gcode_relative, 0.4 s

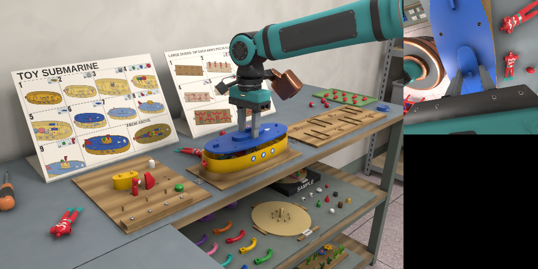R 649 -101 89, -4 2 -100, 95 -30 -4, 37. Base. Camera 255 755 460, 50 -78 -38, -84 -54 -1

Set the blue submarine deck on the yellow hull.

G91 G1 X0.1 Y-0.4 Z-1.4 A0.0 B0.0 C0.0 S0.1
